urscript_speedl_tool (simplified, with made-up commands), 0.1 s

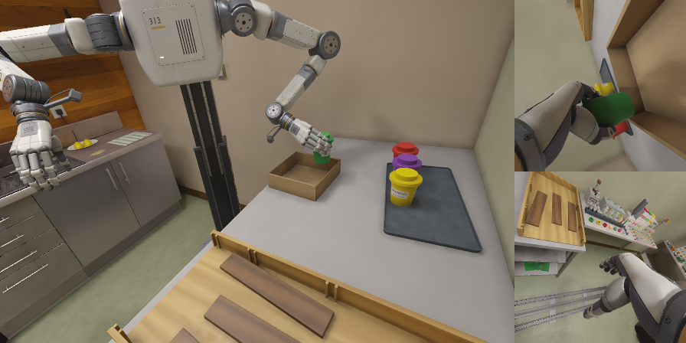R -534 225 514, 0 100 -1, 38 0 -92, 91, tips 15 -6 125, 21 100 126, 4 99 126, -13 100 122, -28 99 105. L 202 372 837, 84 53 4, -3 -3 100, 64, tips 22 -10 123, 21 -90 128, 4 -88 126, -13 -105 122, -28 -102 104. Base. Camera 512, -6 48 88, 99 13 0

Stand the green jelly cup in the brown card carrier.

right: speedl(in_tool([0.000, 0.000, 0.000, 0.00, 0.00, 0.00]), a=5)
right: rq_move(16)
right: set_thumb([0.000, 0.000, 0.000])
right: set_index([0.000, 0.000, 0.000])
right: set_middle([0.000, 0.000, 0.000])
right: set_ring([0.000, 0.000, 0.000])
right: set_little([0.000, 0.000, 0.000])
left: speedl(in_tool([0.115, 0.000, 0.089, 0.00, 0.00, 0.00]), a=5)
left: rq_move(126)
left: set_thumb([0.000, 0.000, 0.000])
left: set_index([0.000, 0.000, 0.000])
left: set_middle([0.000, 0.000, 0.000])
left: set_ring([0.000, 0.000, 0.000])
left: set_little([0.000, 0.000, 0.000])
set_base([0.000, 0.000, 0.00])
